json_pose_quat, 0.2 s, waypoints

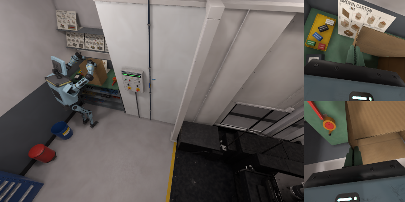R 626 -142 1297, 53 22 -82, -35 93 2, 3. L 686 260 1294, 56 22 -79, 37 -93 0, 3. Base. Camera -503 -2092 2589, 56 35 -75, 53 -85 0
{"right": {"position": [0.626, -0.142, 1.297], "rotation": [0.296, -0.169, 0.938, 0.065], "gripper": 0.003}, "left": {"position": [0.686, 0.260, 1.294], "rotation": [0.060, -0.931, -0.177, -0.315], "gripper": 0.003}, "base": [0.000, 0.000, 0.000]}

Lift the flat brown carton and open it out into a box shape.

{"right": {"position": [0.619, -0.139, 1.297], "rotation": [0.293, -0.166, 0.940, 0.061], "gripper": 0.000}, "left": {"position": [0.680, 0.263, 1.292], "rotation": [0.066, -0.932, -0.175, -0.310], "gripper": 0.000}, "base": [0.006, -0.005, 0.006]}
